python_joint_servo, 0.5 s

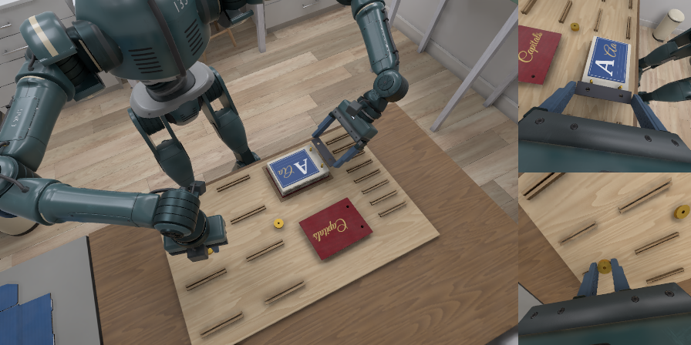R joints 90 35 -93 84 -90 87 -107, 527 -180 95, 0 -1 -100, 41 91 -1, 24. L joints 90 55 -108 83 139 -66 88, 480 216 74, -13 -68 -72, -98 20 -2, 99. Torso joints 387. Base. Camera 750 -141 700, -45 23 -86, 58 81 -8
right.servo_j([1.565, 0.611, -1.622, 1.465, -1.576, 1.527, -1.861])
right.gripper.move(0.024)
left.servo_j([1.567, 0.959, -1.882, 1.444, 2.429, -1.143, 1.530])
left.gripper.move(0.099)
torso.move(0.387)
base.move(0.000, 0.000, 0.000)

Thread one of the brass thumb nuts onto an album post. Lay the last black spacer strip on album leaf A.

right.servo_j([1.563, 0.611, -1.623, 1.465, -1.578, 1.525, -1.861])
right.gripper.move(0.018)
left.servo_j([1.576, 0.962, -1.910, 1.449, 2.456, -1.130, 1.526])
left.gripper.move(0.093)
torso.move(0.388)
